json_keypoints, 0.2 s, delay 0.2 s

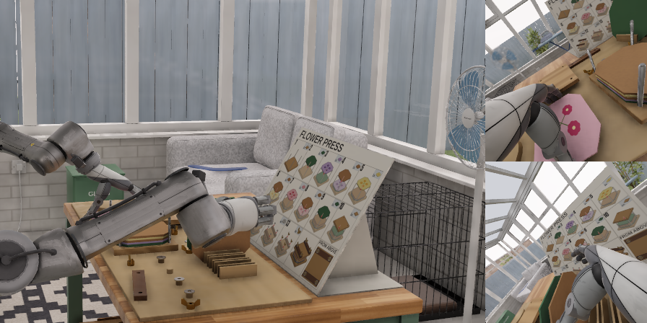R 781 -175 136, 0 98 -20, 100 0 0, 104, tips 6 -34 118, 25 136 118, 6 137 119, -12 137 115. L 627 188 18, 2 -9 -100, -100 0 -2, 104, tips 6 31 122, 25 -132 122, 6 -132 123, -11 -133 118. Base. Camera 274 -1629 526, 34 92 -19, 94 -34 3
{"right": {"points": [780.8, -292.7, 160.0, 719.5, -174.9, 135.7, 843.2, -175.4, 135.9], "thumb": [6.3, -33.8, 118.3], "index": [25.1, 136.3, 117.6], "middle": [6.2, 136.5, 118.5], "ring": [-11.8, 136.7, 114.6]}, "left": {"points": [625.0, 198.4, 137.2, 565.3, 187.9, 16.6, 689.0, 187.9, 18.8], "thumb": [6.4, 30.7, 122.2], "index": [24.6, -131.6, 121.5], "middle": [6.3, -132.3, 122.7], "ring": [-11.3, -133.0, 118.2]}, "base": [0.0, 0.0, 0.000]}

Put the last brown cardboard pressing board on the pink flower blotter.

{"right": {"points": [781.0, -292.1, 106.0, 719.7, -172.0, 99.7, 843.4, -172.6, 99.8], "thumb": [6.0, -34.3, 117.6], "index": [25.1, 136.8, 117.4], "middle": [6.2, 136.6, 118.5]}, "left": {"points": [625.2, 198.4, 137.1, 565.5, 188.0, 16.5, 689.2, 188.0, 18.7], "thumb": [6.2, 31.1, 121.9], "index": [24.7, -131.8, 121.7], "middle": [6.2, -132.1, 122.0], "ring": [-11.4, -133.1, 118.1]}, "base": [-0.1, -0.1, 0.000]}
